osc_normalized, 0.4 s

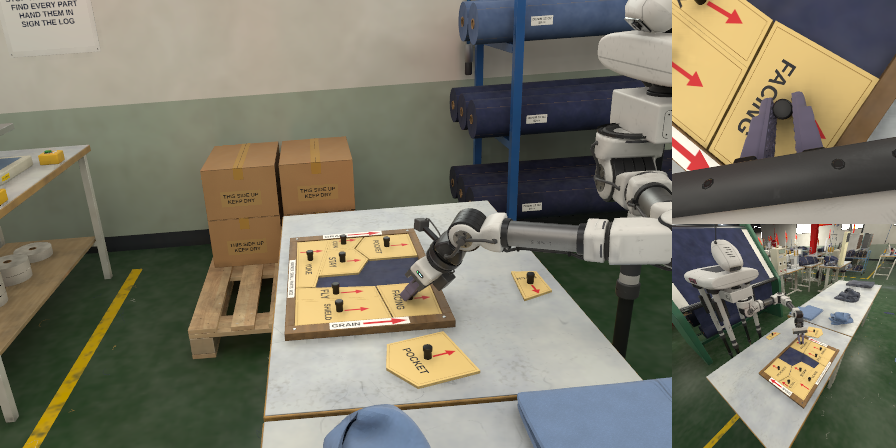R 734 100 30, 45 -43 -78, -70 -71 -1, 17. Base. Camera 899 1260 647, -1 -93 -36, -100 4 -7

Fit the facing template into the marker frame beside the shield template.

[0.000, 0.000, 0.000, 0.000, 0.000, 0.000, 0.28, 0.000, 0.000, 0.000]
